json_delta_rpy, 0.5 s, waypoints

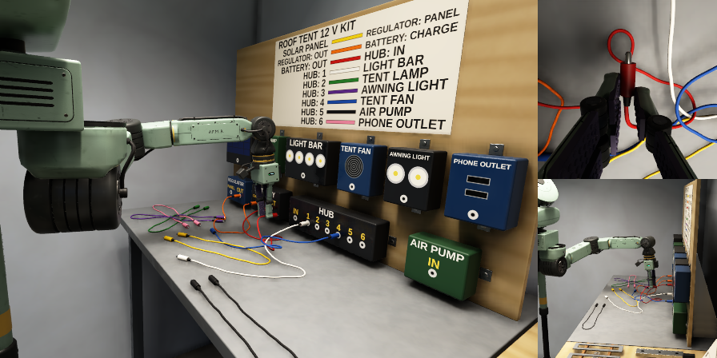R 730 226 93, 11 -3 -99, -13 -99 1, 12. Base. Camera 176 -541 350, 58 80 -16, 81 -58 5

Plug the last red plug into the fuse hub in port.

{"arm": {"position": {"x": 57.4, "y": 8.2, "z": -26.0}, "rotation": {"roll": 0.5, "pitch": -0.6, "yaw": 6.8}, "grip": 0.00}, "base": {"forward": -0.1, "left": 0.1, "turn_left": 0.0}}
